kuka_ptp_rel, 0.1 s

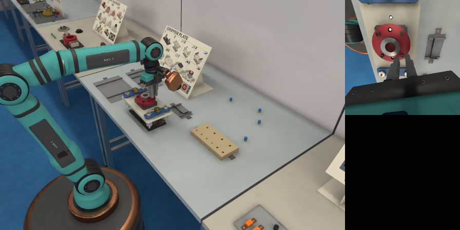R joints -8 -21 115 0 86 73, 435 53 995, 0 0 -100, 91 43 0, 16. Base. Camera 110 -1021 1700, 29 75 -59, 93 -37 -1

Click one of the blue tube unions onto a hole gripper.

PTP_REL {A1 -0.03, A2 -0.34, A3 -0.02, A4 0.01, A5 0.29, A6 -9.88}
